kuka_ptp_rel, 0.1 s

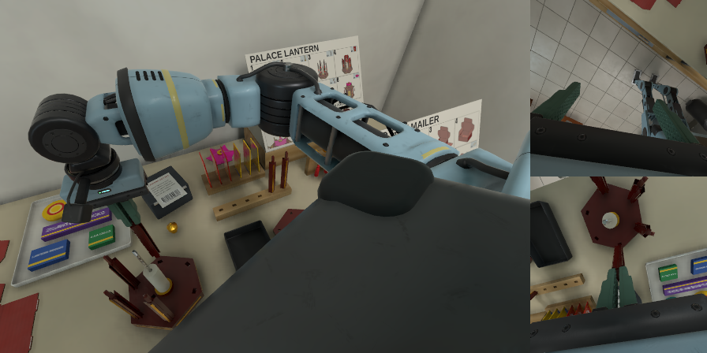R joints 104 20 -86 89 87 -93 -88, 497 -60 997, 0 0 -100, 38 92 0, 5. L joints 131 90 -82 132 -69 112 -134, 279 403 1147, 0 0 -100, 0 -100 0, 110. Torso joints 472. Base. Head -45 46. Camera 126 -56 1392, 49 -49 -72, -71 -71 0

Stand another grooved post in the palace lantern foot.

R: PTP_REL {A1 -0.53, A2 -0.21, A3 -0.28, A4 -0.19, A5 -0.50, A6 0.45, A7 0.03}
R: GRIP(0.0)
L: PTP_REL {A1 -0.01, A2 0.03, A3 -0.02, A4 -0.03, A5 -0.03, A6 -0.01, A7 -0.06}
